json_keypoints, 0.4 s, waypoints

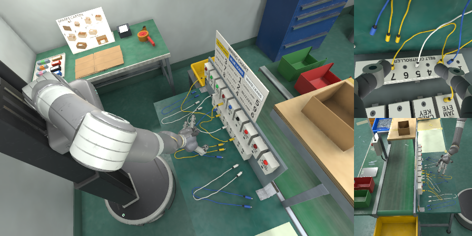R 509 -209 909, 65 10 -75, 7 98 19, 70, tips 0 -48 175, 30 122 159, 0 46 177, -30 123 158. Base. Camera 286 -576 1781, 17 53 -83, 87 -48 -13
{"arm": {"points": [430.4, -220.6, 999.1, 505.7, -253.0, 900.6, 512.1, -164.9, 917.6], "thumb": [0.0, -47.7, 174.6], "index": [30.3, 122.0, 159.4], "middle": [0.0, 45.6, 176.9], "ring": [-30.3, 123.3, 158.3]}, "base": [0.0, 0.0, 0.000]}

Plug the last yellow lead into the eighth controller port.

{"arm": {"points": [468.2, -260.8, 939.7, 545.3, -282.8, 839.9, 546.5, -196.2, 861.7], "thumb": [0.0, -47.5, 175.1], "index": [30.3, 125.9, 155.5], "middle": [0.0, 45.5, 177.0], "ring": [-30.3, 126.2, 156.1]}, "base": [0.2, 0.0, 0.000]}
